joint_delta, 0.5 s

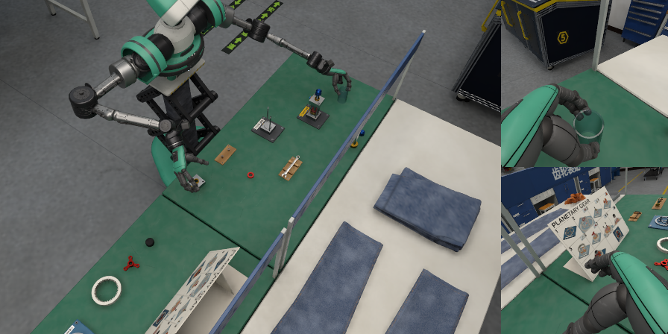R joints 57 98 -54 121 -139 54 -48, 526 -449 270, 70 27 -67, 34 -94 -2, 96, tips 15 -12 123, 21 106 124, 4 106 125, -13 107 122, -28 104 102. L joints 47 41 -33 66 17 -49 98, 706 430 89, 59 -26 -77, -41 -91 0, 41, tips 15 -18 124, 24 -73 125, 6 -74 125, -10 -42 56, -22 -42 51. Torso joints 272. Base. Camera 1125 -1017 1574, -30 45 -84, 82 57 2

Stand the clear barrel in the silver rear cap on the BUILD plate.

R499500499500499499501500 L495570521685569376479486t501489498i498506499m500507498r499500501l501501501 B500500500
